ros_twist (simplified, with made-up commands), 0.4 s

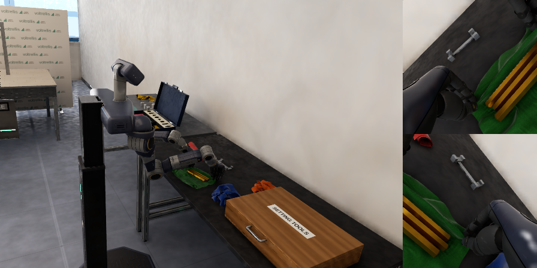R 572 -84 881, 6 2 -100, 88 48 6, 0, tips 13 38 125, 18 50 125, 4 49 125, -13 47 122, -28 49 109. L 506 101 881, 6 1 -100, -100 -1 -6, 0, tips 14 -40 125, 18 -51 126, 5 -50 125, -13 -47 122, -28 -49 109. Base. Camera -312 -1577 1799, 43 83 -35, 90 -43 8

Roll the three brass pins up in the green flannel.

right_twist: {linear: {x: 0.000, y: 0.000, z: 0.017}, angular: {x: 0.01, y: -0.05, z: 0.01}}
right_gripper: {position: 0.000}
right_thumb: {thumb_x: 0.000, thumb_y: 0.000, thumb_z: 0.000}
right_index: {index_x: 0.000, index_y: 0.000, index_z: 0.000}
right_middle: {middle_x: 0.000, middle_y: 0.000, middle_z: 0.000}
right_ring: {ring_x: 0.000, ring_y: 0.000, ring_z: 0.000}
right_little: {little_x: 0.000, little_y: 0.000, little_z: 0.000}
left_twist: {linear: {x: -0.007, y: 0.002, z: 0.015}, angular: {x: 0.01, y: -0.05, z: 0.02}}
left_gripper: {position: 0.000}
left_thumb: {thumb_x: 0.000, thumb_y: 0.000, thumb_z: 0.000}
left_index: {index_x: 0.000, index_y: 0.000, index_z: 0.000}
left_middle: {middle_x: 0.000, middle_y: 0.000, middle_z: 0.000}
left_ring: {ring_x: 0.000, ring_y: 0.000, ring_z: 0.000}
left_little: {little_x: 0.000, little_y: 0.000, little_z: 0.000}
cmd_vel: {linear: {x: 0.000, y: 0.000}, angular: {z: 0.000}}
